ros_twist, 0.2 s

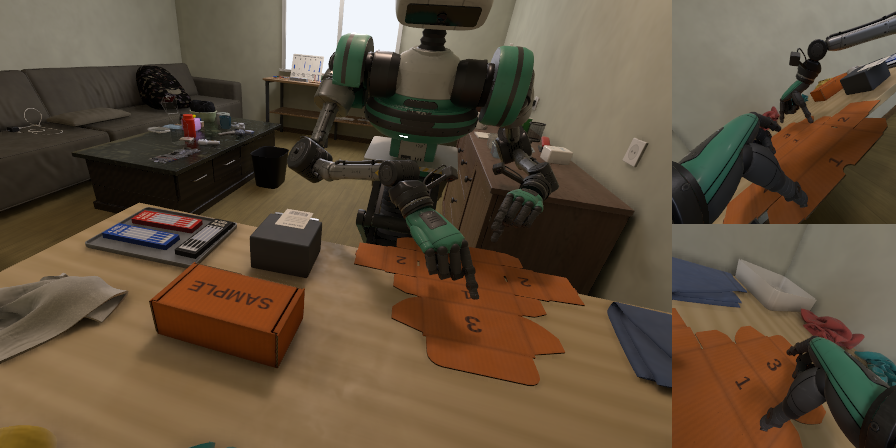R 549 120 51, 9 32 -94, 80 54 26, 72, tips 15 -12 123, 15 105 124, 6 44 74, -10 40 66, -21 39 60. L 352 219 71, 50 -36 -79, -76 27 -60, 71, tips 15 12 123, 15 -105 123, 6 -44 74, -10 -40 66, -21 -39 60. Base. Camera 1093 17 412, -86 -19 -46, -26 96 8

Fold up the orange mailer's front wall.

right_twist: {linear: {x: 0.036, y: 0.043, z: -0.024}, angular: {x: 0.14, y: -0.14, z: 0.18}}
right_gripper: {position: 0.071}
right_thumb: {thumb_x: 0.000, thumb_y: 0.000, thumb_z: 0.000}
right_index: {index_x: 0.000, index_y: 0.000, index_z: 0.000}
right_middle: {middle_x: 0.000, middle_y: 0.000, middle_z: 0.000}
right_ring: {ring_x: 0.000, ring_y: 0.000, ring_z: 0.000}
right_little: {little_x: 0.000, little_y: 0.000, little_z: 0.000}
left_twist: {linear: {x: -0.084, y: -0.041, z: -0.014}, angular: {x: -0.30, y: -0.62, z: -0.11}}
left_gripper: {position: 0.071}
left_thumb: {thumb_x: 0.000, thumb_y: 0.000, thumb_z: 0.000}
left_index: {index_x: 0.000, index_y: 0.000, index_z: 0.000}
left_middle: {middle_x: 0.000, middle_y: 0.000, middle_z: 0.000}
left_ring: {ring_x: 0.000, ring_y: 0.000, ring_z: 0.000}
left_little: {little_x: 0.000, little_y: 0.000, little_z: 0.000}
cmd_vel: {linear: {x: 0.000, y: 0.000}, angular: {z: 0.00}}
